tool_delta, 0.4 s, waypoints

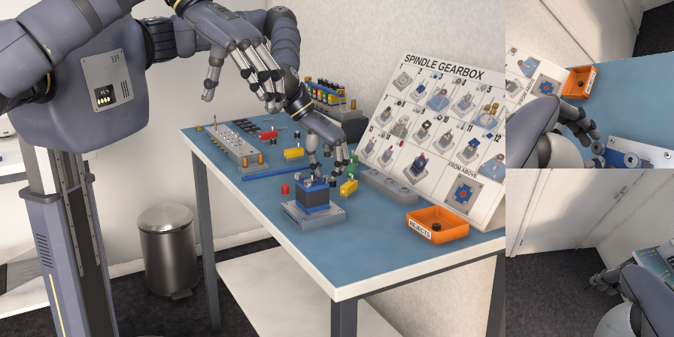R -25 191 731, 0 100 0, 87 0 -49, 96, tips 15 -12 123, 21 106 124, 4 106 125, -13 107 122, -28 104 102. L 138 463 1077, -1 100 0, -91 -1 42, 17, tips 15 -30 124, 24 -63 126, 6 -63 125, -10 -40 66, -21 -39 60. Base. Camera 575, -2 38 92, 100 5 0

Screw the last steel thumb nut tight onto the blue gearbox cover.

R499500501500500500500 L501498501501500399499t500500500i500500500m500500500r500500500l499500499 B500500500
